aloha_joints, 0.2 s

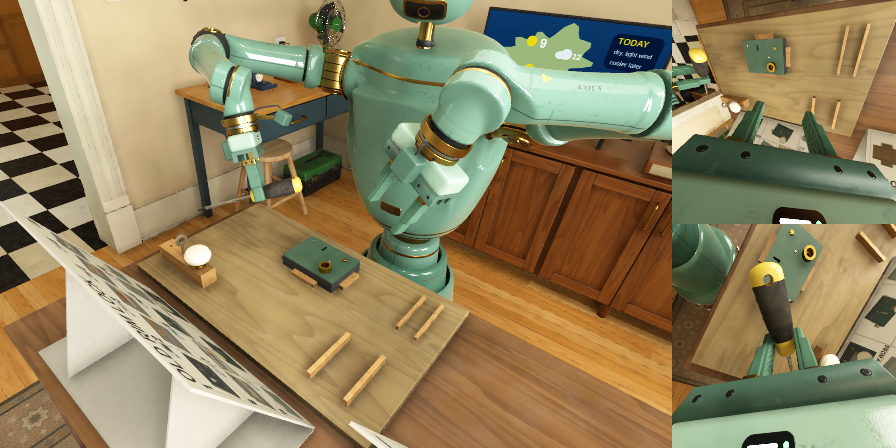R joints 115 46 -99 112 -97 78 -92, 473 -119 147, 7 37 -93, 71 64 31, 26. L joints 136 52 -110 106 147 -82 56, 483 178 237, 9 -43 -90, 29 88 -39, 55. Torso joints 234. Base. Camera 938 426 551, -66 -50 -56, -62 78 4
[2.365, 0.912, -1.923, 1.855, 2.570, -1.423, 0.982, 0.50, 2.012, 0.799, -1.723, 1.956, -1.699, 1.365, -1.606, 0.24, 0.234, 0.000, 0.000, 0.000]

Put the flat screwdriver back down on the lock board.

[2.370, 0.918, -1.969, 1.800, 2.558, -1.609, 0.911, 0.52, 2.082, 0.804, -1.848, 1.948, -1.761, 1.487, -1.984, 0.15, 0.234, 0.000, 0.000, 0.000]
